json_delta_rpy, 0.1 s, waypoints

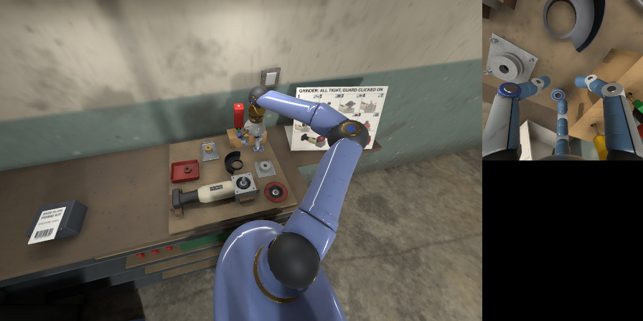R 564 -66 80, 1 3 -100, 100 -1 1, 45, tips 0 -31 146, 26 15 147, -27 15 147. Base. Head -14 52. Camera 13 132 695, 60 -15 -78, -25 -97 0

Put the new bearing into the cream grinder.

{"arm": {"position": {"x": 15.0, "y": -40.9, "z": -7.9}, "rotation": {"roll": 2.9, "pitch": 0.0, "yaw": -0.5}, "grip": 0.33, "index": {"index_x": 0.8, "index_y": -0.1, "index_z": 0.0}, "middle": {"middle_x": -0.7, "middle_y": 0.8, "middle_z": 0.0}}, "base": {"forward": 0.1, "left": -0.2, "turn_left": 0.0}, "head": {"pan": -0.1, "tilt": 0.0}}
